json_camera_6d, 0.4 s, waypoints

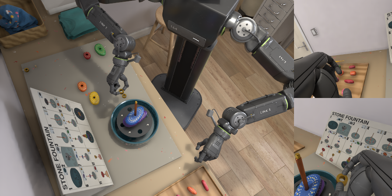R -107 -23 974, 27 77 57, -77 53 -35, 9, tips 15 24 91, 15 52 92, 6 38 53, -9 35 47, -18 35 43. L 186 216 896, -56 51 65, 28 -63 73, 20, tips 14 -17 91, 14 -62 91, 5 -36 62, -8 -34 55, -18 -33 50. Base. Camera 1068, 7 -47 -88
{"right": {"position": [-0.107, -0.023, 0.974], "rotation": [0.580, 0.345, -0.738, -0.768, 0.533, -0.355], "gripper": 0.009, "thumb": [0.015, 0.024, 0.091], "index": [0.015, 0.052, 0.092], "middle": [0.006, 0.038, 0.053], "ring": [-0.009, 0.035, 0.047], "little": [-0.018, 0.035, 0.043]}, "left": {"position": [0.186, 0.216, 0.896], "rotation": [-0.783, -0.586, -0.207, 0.277, -0.628, 0.727], "gripper": 0.020, "thumb": [0.014, -0.017, 0.091], "index": [0.014, -0.062, 0.091], "middle": [0.005, -0.036, 0.062], "ring": [-0.008, -0.034, 0.055], "little": [-0.018, -0.033, 0.050]}, "base": [0.000, 0.000, 0.000]}

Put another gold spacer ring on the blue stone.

{"right": {"position": [-0.042, 0.011, 0.906], "rotation": [0.621, 0.310, -0.720, -0.724, 0.580, -0.374], "gripper": 0.000, "thumb": [0.014, 0.030, 0.088], "index": [0.016, 0.044, 0.089], "middle": [0.006, 0.038, 0.053], "ring": [-0.009, 0.035, 0.047], "little": [-0.018, 0.035, 0.043]}, "left": {"position": [0.187, 0.216, 0.896], "rotation": [-0.783, -0.587, -0.207, 0.277, -0.627, 0.728], "gripper": 0.021, "thumb": [0.013, -0.017, 0.091], "index": [0.014, -0.061, 0.091], "middle": [0.005, -0.036, 0.061], "ring": [-0.008, -0.034, 0.055], "little": [-0.018, -0.033, 0.050]}, "base": [0.000, 0.000, 0.000]}
